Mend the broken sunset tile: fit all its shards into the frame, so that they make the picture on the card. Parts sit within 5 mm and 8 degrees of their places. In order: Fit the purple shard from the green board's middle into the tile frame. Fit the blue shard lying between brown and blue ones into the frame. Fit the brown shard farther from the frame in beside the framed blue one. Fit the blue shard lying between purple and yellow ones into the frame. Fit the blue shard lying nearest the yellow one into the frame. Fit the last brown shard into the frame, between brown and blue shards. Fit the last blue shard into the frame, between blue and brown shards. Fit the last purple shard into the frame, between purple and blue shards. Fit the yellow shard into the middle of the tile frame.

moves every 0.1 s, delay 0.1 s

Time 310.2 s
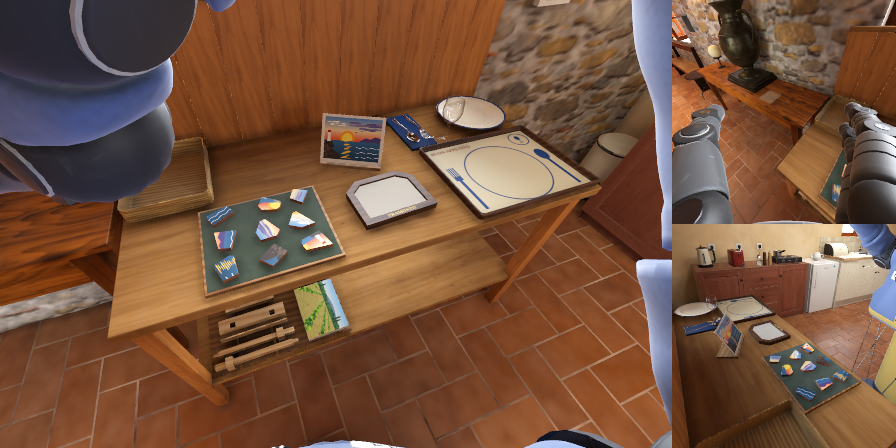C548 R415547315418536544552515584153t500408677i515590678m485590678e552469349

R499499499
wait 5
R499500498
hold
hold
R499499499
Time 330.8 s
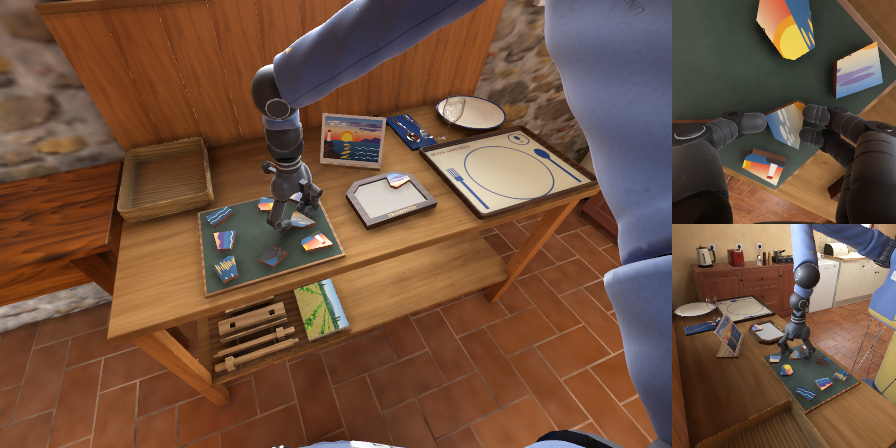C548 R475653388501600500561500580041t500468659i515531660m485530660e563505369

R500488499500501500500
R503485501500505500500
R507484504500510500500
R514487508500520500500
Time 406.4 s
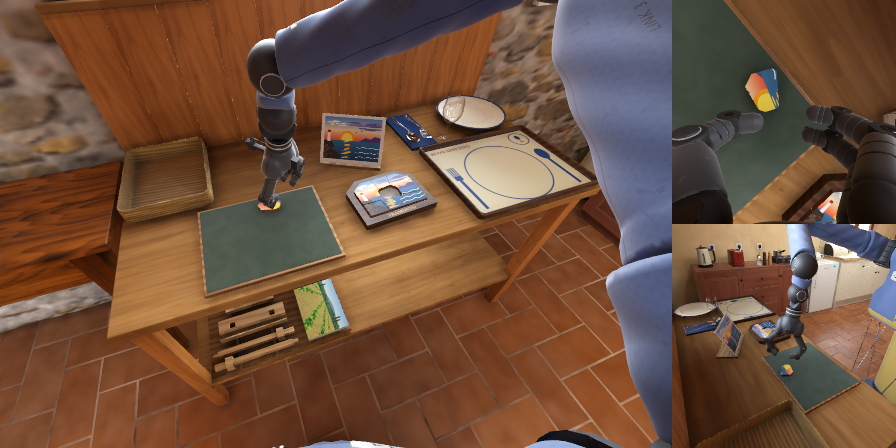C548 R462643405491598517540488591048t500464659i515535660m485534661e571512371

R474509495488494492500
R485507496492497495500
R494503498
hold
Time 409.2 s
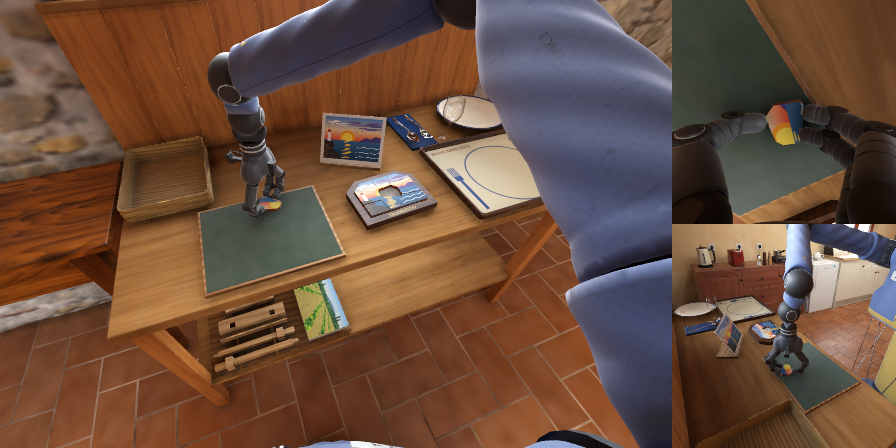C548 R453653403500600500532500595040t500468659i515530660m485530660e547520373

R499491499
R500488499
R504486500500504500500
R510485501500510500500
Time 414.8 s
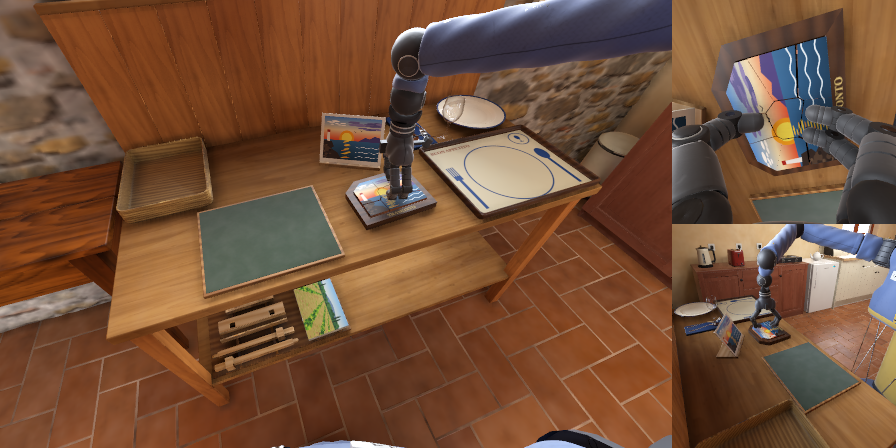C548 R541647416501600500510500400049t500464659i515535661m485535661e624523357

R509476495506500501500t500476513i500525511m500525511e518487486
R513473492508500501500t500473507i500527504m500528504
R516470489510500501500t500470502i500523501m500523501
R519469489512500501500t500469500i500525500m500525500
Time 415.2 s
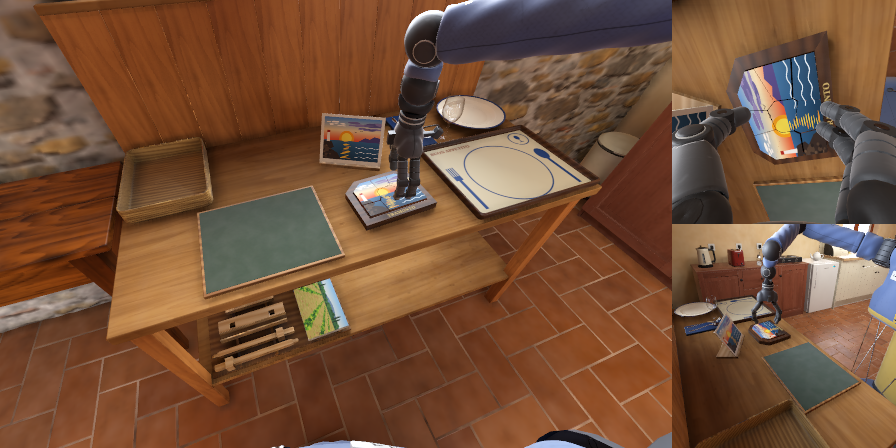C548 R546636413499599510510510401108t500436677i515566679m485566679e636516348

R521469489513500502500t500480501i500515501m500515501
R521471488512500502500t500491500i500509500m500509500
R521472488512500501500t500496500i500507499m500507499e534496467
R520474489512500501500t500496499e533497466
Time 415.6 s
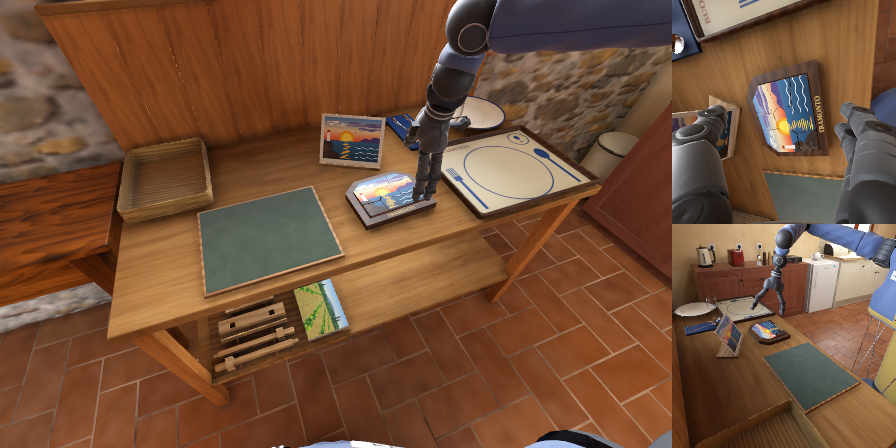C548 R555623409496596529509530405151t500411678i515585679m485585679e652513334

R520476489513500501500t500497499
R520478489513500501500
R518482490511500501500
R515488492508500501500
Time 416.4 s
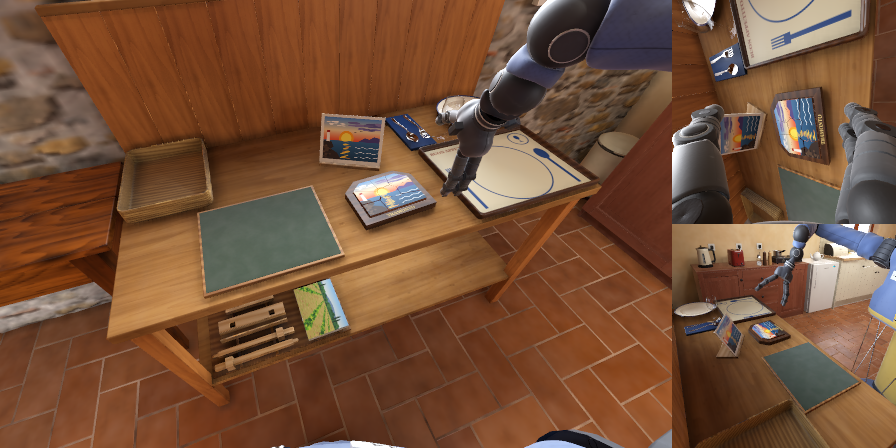C548 R569613404494584554508554416153t500408677i515590678m485590678e670518315

hold
hold
hold
hold
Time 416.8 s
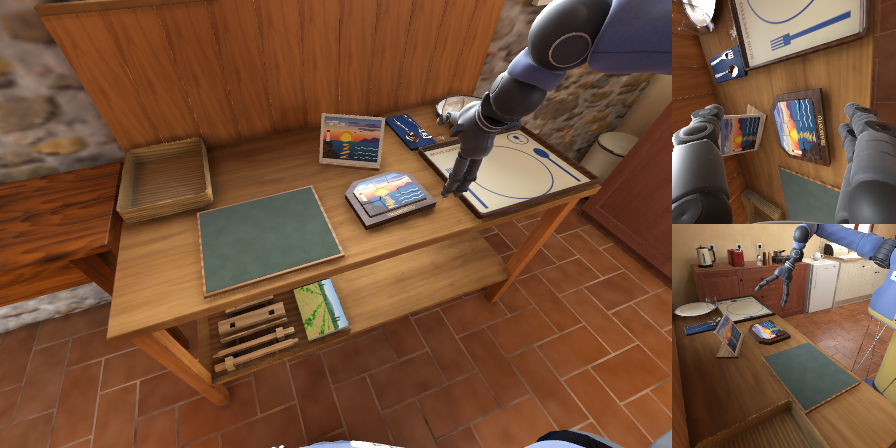C548 R569613404494584554508554416153t500408677i515590678m485590678e670518315

hold
hold
hold
hold
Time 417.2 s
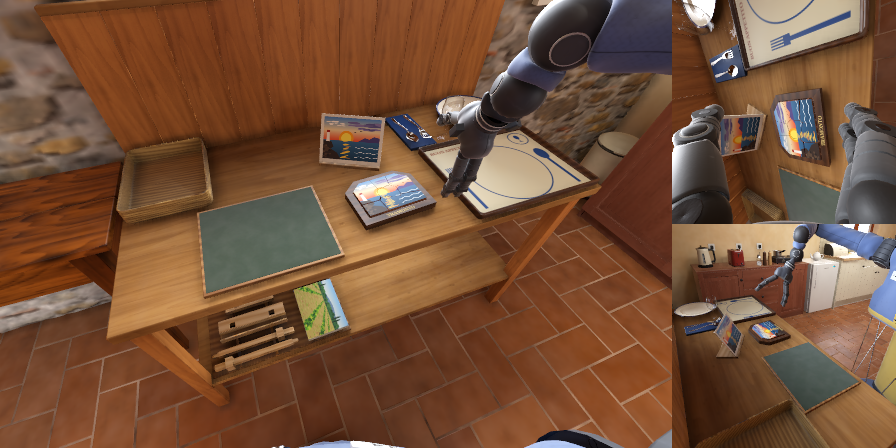C548 R569613404494584554508554416153t500408677i515590678m485590678e670518315

done
